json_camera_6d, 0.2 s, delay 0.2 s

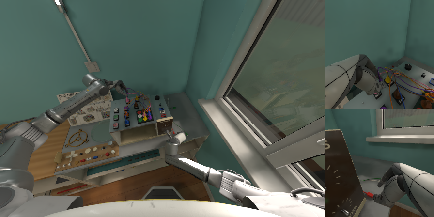R 106 207 877, -22 11 97, 93 -27 24, 11, tips 15 31 134, 17 70 135, 7 47 80, -11 43 71. L -261 -107 781, 44 59 68, -8 78 -62, 0, tips 17 -40 134, 18 -62 135, 7 -49 67, -11 -47 60. Base. Head 0 49. Camera 1636, 0 -66 -75
{"right": {"position": [0.106, 0.207, 0.877], "rotation": [-0.288, -0.956, 0.049, 0.933, -0.268, 0.239], "gripper": 0.011, "thumb": [0.015, 0.031, 0.134], "index": [0.017, 0.070, 0.135], "middle": [0.007, 0.047, 0.080], "ring": [-0.011, 0.043, 0.071]}, "left": {"position": [-0.261, -0.107, 0.781], "rotation": [0.892, -0.226, -0.391, -0.078, 0.777, -0.625], "gripper": 0.000, "thumb": [0.017, -0.040, 0.134], "index": [0.018, -0.062, 0.135], "middle": [0.007, -0.049, 0.067], "ring": [-0.011, -0.047, 0.060]}, "base": [0.000, 0.000, 0.000], "head": [0.001, 0.850]}

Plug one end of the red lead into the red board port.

{"right": {"position": [0.112, 0.217, 0.905], "rotation": [-0.288, -0.954, 0.085, 0.937, -0.263, 0.230], "gripper": 0.011, "thumb": [0.015, 0.031, 0.134], "index": [0.016, 0.071, 0.135], "middle": [0.007, 0.048, 0.080], "ring": [-0.011, 0.043, 0.071]}, "left": {"position": [-0.282, -0.090, 0.770], "rotation": [0.896, -0.274, -0.349, -0.004, 0.781, -0.624], "gripper": 0.000, "thumb": [0.021, -0.070, 0.120], "index": [0.023, -0.034, 0.121], "middle": [0.007, -0.049, 0.068], "ring": [-0.011, -0.046, 0.061]}, "base": [0.000, 0.000, 0.000], "head": [-0.001, 0.850]}
